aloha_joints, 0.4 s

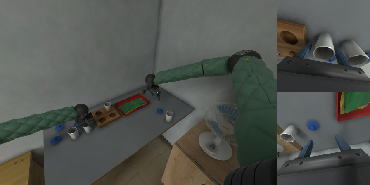R joints 101 55 -124 99 -106 75 -55, 796 -466 146, 8 -33 -94, 97 23 1, 74. L joints 76 37 -100 101 59 -73 85, 788 119 50, 25 6 -97, -23 97 0, 76. Torso joints 853. Base. Camera 148 -37 743, 75 -31 -58, -38 -92 0
[1.322, 0.643, -1.739, 1.770, 1.027, -1.272, 1.489, 0.69, 1.762, 0.960, -2.156, 1.732, -1.856, 1.309, -0.952, 0.67, 0.853, 0.000, 0.000, 0.000]

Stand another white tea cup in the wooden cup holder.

[1.322, 0.641, -1.739, 1.768, 1.028, -1.273, 1.488, 0.63, 1.762, 0.960, -2.156, 1.732, -1.856, 1.309, -0.952, 0.67, 0.853, 0.000, 0.000, 0.000]
